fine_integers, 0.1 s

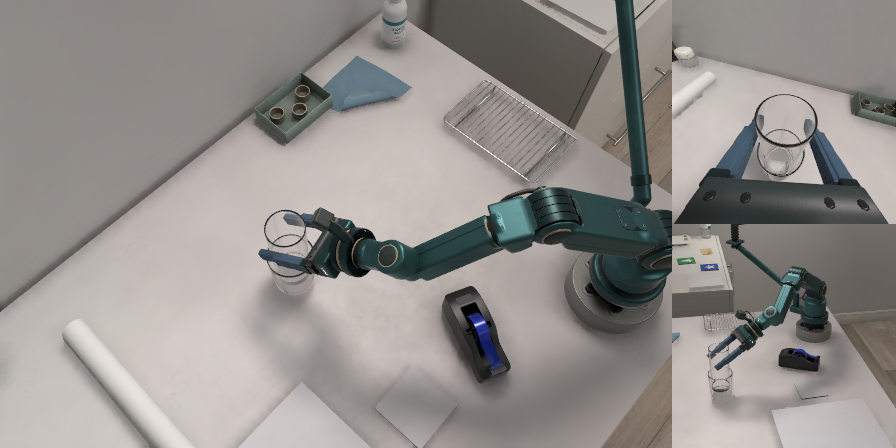R 554 -49 143, 74 -43 -51, -50 -86 0, 62. Camera 446 415 1040, 2 -48 -88, -100 1 -3
55356,-4908,14252,24431,-6617,13858,6206

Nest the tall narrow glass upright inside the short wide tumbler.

55268,-4864,12386,24468,-6619,13825,5610
